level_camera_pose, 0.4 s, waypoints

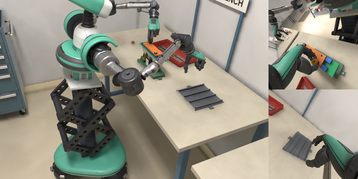R 327 675 1137, 1 100 0, 91 -1 40, 65, tips 15 6 125, 24 86 126, 6 87 125, -10 40 66, -21 39 59. L 128 705 1568, 1 100 1, 8 -1 100, 20, tips 15 -28 125, 24 -63 126, 6 -63 125, -10 -43 56, -22 -42 51. Base. Camera 1750, 1 58 81, 100 -2 0
R582669534501600500591499540065t500500500i500500500m500500500r500500500l500500500 L532676642501600501508499600020t500500500i500500500m500500500r500500500l500500500 B500500500

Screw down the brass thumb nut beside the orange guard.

R582669534501600500591499540066t500499500l500500499 L532676642500600500561500579005t501491498i498508497m500506498l501500500
